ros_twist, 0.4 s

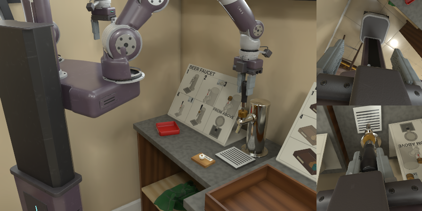R 426 -462 294, -1 0 -100, 35 94 0, 30. L 321 121 461, 0 0 -100, 0 -100 0, 94. Base. Camera -603 -763 674, 76 51 -39, 55 -83 -2

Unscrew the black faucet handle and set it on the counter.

right_twist: {linear: {x: 0.000, y: 0.002, z: 0.003}, angular: {x: 0.00, y: -0.02, z: 0.83}}
right_gripper: {position: 0.000}
left_twist: {linear: {x: 0.000, y: 0.000, z: 0.000}, angular: {x: 0.00, y: 0.00, z: 0.00}}
left_gripper: {position: 0.094}
cmd_vel: {linear: {x: 0.000, y: 0.000}, angular: {z: 0.000}}
